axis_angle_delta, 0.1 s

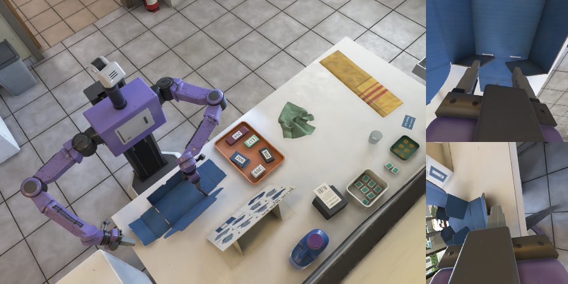R 519 -346 41, 49 57 -66, 2 -77 -64, 0. L 486 66 94, 6 0 -100, -100 7 -6, 67. Base. Camera 1125 -175 1637, -42 26 -87, 63 77 -8

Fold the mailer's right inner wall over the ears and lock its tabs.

right position: 0.2 0.0 -0.1; rotation: -0.29 0.96 -0.01 0.1; gripper: 0.0
left position: -0.5 0.1 -1.6; rotation: 0.00 0.98 -0.19 2.6; gripper: 5.5
